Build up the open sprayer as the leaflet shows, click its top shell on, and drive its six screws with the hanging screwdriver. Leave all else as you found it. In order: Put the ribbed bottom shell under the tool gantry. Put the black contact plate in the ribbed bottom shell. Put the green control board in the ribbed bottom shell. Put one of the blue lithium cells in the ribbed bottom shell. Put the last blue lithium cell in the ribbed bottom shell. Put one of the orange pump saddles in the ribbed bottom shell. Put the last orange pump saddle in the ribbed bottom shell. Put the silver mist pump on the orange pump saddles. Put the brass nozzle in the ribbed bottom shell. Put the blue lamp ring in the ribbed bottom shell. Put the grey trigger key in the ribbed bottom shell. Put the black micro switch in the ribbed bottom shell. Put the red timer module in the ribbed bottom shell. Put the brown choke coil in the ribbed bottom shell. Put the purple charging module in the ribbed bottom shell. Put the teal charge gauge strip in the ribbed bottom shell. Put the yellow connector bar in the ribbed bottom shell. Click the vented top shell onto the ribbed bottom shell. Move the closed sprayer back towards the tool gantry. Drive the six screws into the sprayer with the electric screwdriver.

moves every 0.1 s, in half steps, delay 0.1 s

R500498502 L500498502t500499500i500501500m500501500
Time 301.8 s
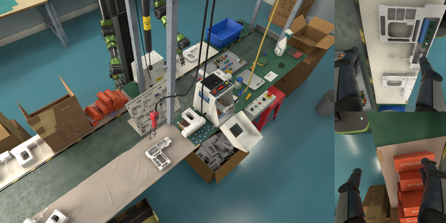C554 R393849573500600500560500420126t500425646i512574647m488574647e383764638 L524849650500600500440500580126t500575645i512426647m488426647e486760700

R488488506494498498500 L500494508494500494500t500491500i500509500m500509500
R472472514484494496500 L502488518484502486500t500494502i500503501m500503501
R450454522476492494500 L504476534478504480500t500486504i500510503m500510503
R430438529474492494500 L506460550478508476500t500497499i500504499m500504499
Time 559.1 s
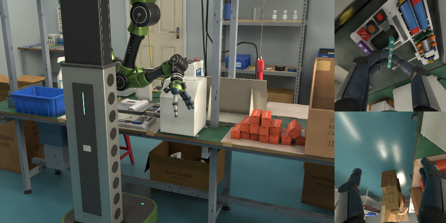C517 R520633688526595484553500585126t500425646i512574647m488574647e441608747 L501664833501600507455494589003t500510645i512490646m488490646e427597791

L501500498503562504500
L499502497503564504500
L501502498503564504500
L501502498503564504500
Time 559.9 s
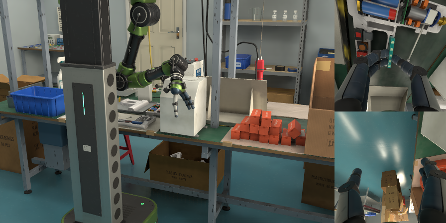C517 R520633688526595484553500585126t500425646i512574647m488574647e441608747 L502665833501600509533491594003t500510645i512490646m488490646e413605788

hold
L498498499
hold
Li500508496
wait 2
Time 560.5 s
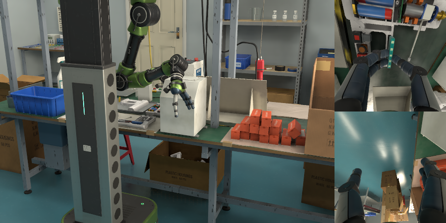C517 R520633688526595484553500585126t500425646i512574647m488574647e441608747 L502665833501600509535491593003t500510645i512490646m488490646e412606788

hold
L498500499492500503500
L498502499484498506500
L497504501481498506500
L497504501480498508500
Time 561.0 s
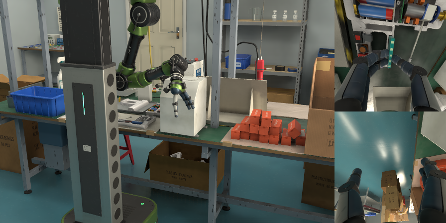C517 R520633688526595484553500585126t500425646i512574647m488574647e441608747 L502665832500600505535495594003t500510645i512490646m488490646e414605789

L496506500484498506500
L498508499489498504500
L497516496
L498520499497500501500
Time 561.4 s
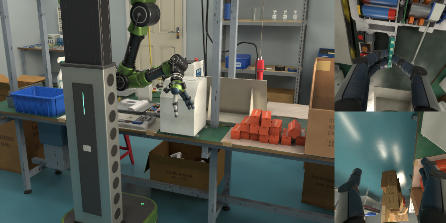C517 R520633688526595484553500585126t500425646i512574647m488574647e441608747 L502667832496600495533506594003t500510645i512490646m488490646e417603791

L498520499
L498518499
L496516498
Lt500492497i500506498m500507498
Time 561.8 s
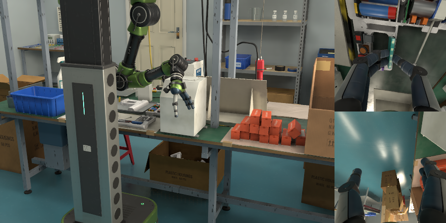C517 R520633688526595484553500585126t500425646i512574647m488574647e441608748 L502670832496600494533507594003t500511645i512491645m488491645e418602792

hold
hold
L497504496
L495496496
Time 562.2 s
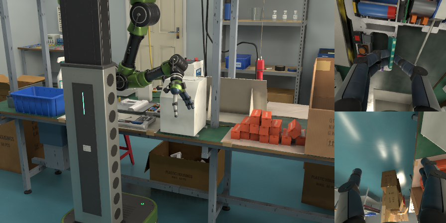C517 R520633688526595484553500585126t500425646i512574647m488574647e441608747 L502670833496600494533507594003t500512645i512492644m488491645e418602792

L496492498t500490496i500504499m500505498
L496490498
L498490499
hold
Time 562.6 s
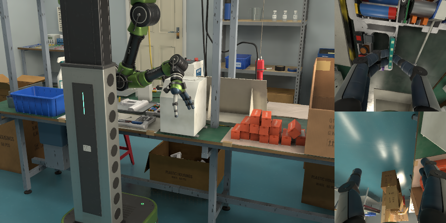C517 R520633688526595484553500585126t500425646i512574647m488574647e441608747 L502669832496600494533507594003t500511645i512490645m488490646e417602792

Li500507498m500507498
hold
hold
hold
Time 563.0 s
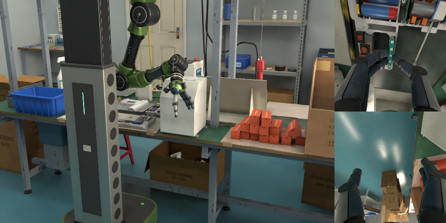C517 R520633688526595484553500585126t500425646i512574647m488574647e441608747 L502668832496600494533507594003t500511645i512490646m488490646e417602792

hold
L498498499512502499500
L499498497520504496500
L498500495518504495500
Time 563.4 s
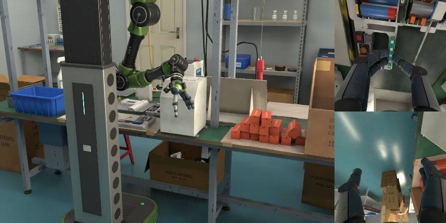C517 R520633688526595484553500585126t500425646i512574647m488574647e441608747 L502668832496600497534504594003t500511645i512490646m488490646e417603791

L497500496
hold
hold
hold
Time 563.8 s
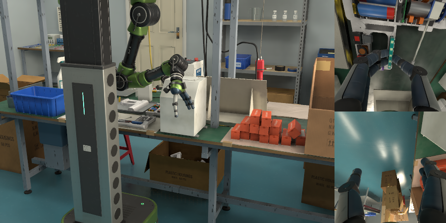C517 R520633688526595484553500585126t500425646i512574647m488574647e441608747 L502668832498600503535498594003t500511645i512490646m488490646e415604789

hold
hold
L498498499497500501500
L498498499495500502500
L499498502495500502500
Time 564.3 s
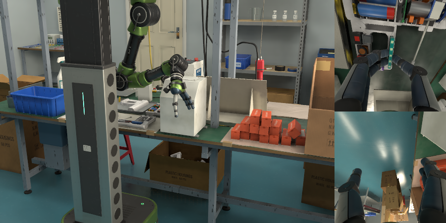C517 R520633688526595484553500585126t500425646i512574647m488574647e441608747 L502668832497600502535499594003t500511645i512490646m488490646e416604790

L497500501
L498506499497500501500
L498510499
L498512499
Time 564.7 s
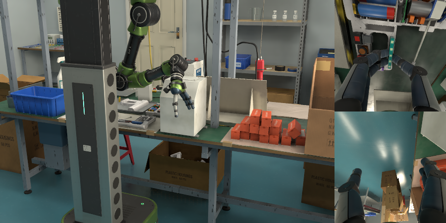C517 R520633688526595484553500585126t500425646i512574647m488574647e441608747 L502669832496600500535501594003t500511645i512490646m488490646e416603790

L498512499
L498508499
hold
hold
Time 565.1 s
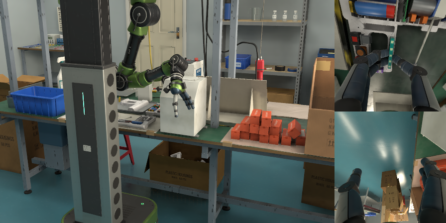C517 R520633688526595484553500585126t500425646i512574647m488574647e441608747 L503671832496600500535502594003t500511645i512490646m488490646e417603790

hold
Lt500494498i500505498m500505498
Lt500498499i500502499m500502499
Lt500501500i500499500m500499500
Lt500502500i500498500m500498500
Lt500503500i500497500m500497500
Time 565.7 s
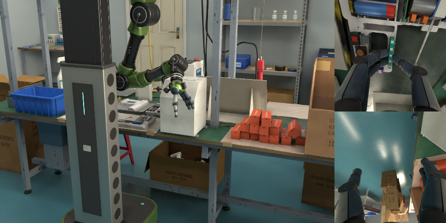C517 R520633688526595484553500585126t500425646i512574647m488574647e441608747 L503671832496600500535502594006t500512645i512489646m488489646e417603790

Lt500503500i500497500m500497500
Lm500497500
Lt500502500i500498500
hold
